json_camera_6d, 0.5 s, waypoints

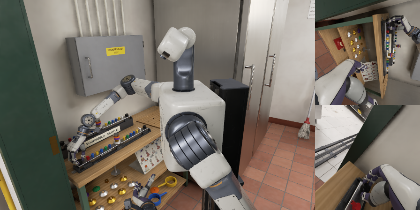R -422 300 1020, 5 94 34, -56 30 -77, 18, tips 14 29 125, 24 62 125, 5 61 125, -10 40 58, -21 40 53. L -56 342 850, 22 -57 79, 64 -53 -56, 96, tips 15 12 123, 21 -106 124, 4 -106 125, -13 -107 122, -28 -104 102. Base. Camera 662, -4 -94 -34
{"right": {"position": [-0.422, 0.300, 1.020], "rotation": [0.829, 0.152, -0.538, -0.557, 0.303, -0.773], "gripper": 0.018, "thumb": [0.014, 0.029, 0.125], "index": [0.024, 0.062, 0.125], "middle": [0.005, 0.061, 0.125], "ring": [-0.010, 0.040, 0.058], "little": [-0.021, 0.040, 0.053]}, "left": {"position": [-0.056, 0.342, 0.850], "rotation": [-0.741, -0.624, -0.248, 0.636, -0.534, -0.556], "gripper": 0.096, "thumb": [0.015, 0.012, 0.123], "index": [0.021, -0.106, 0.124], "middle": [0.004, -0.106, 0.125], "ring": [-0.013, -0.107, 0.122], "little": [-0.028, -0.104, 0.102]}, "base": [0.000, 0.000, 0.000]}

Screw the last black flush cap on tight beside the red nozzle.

{"right": {"position": [-0.422, 0.300, 1.020], "rotation": [0.728, 0.201, -0.655, -0.684, 0.280, -0.674], "gripper": 0.003, "thumb": [0.018, 0.049, 0.119], "index": [0.023, 0.054, 0.123], "middle": [0.005, 0.054, 0.122], "ring": [-0.010, 0.041, 0.057], "little": [-0.021, 0.041, 0.052]}, "left": {"position": [-0.057, 0.342, 0.850], "rotation": [-0.741, -0.624, -0.248, 0.636, -0.535, -0.556], "gripper": 0.096, "thumb": [0.015, 0.012, 0.123], "index": [0.021, -0.106, 0.124], "middle": [0.004, -0.106, 0.125], "ring": [-0.013, -0.107, 0.122], "little": [-0.028, -0.104, 0.102]}, "base": [0.000, 0.000, 0.000]}
